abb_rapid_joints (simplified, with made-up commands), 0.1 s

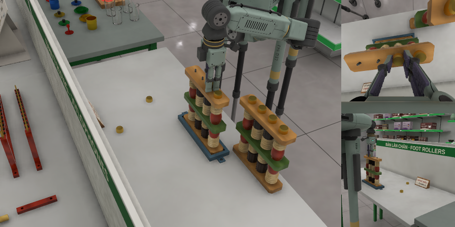R joints -66 111 67 97 -115 -109 0, 671 105 260, 0 0 -100, 63 77 0, 28. Torso joints 619. Base. Camera 1620 596 1021, -63 -43 -64, -57 82 0
MoveAbsJ [-66.4,110.6,67.1,97.0,-114.5,-108.6,0.4], v10, fine, tool0;
g_MoveTo 27.6;
Set_torso [619.4];
Set_base [0.0,0.0,0.0];

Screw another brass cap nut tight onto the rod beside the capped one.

g_MoveTo 40.9;
Set_base [0.0,0.2,0.0];
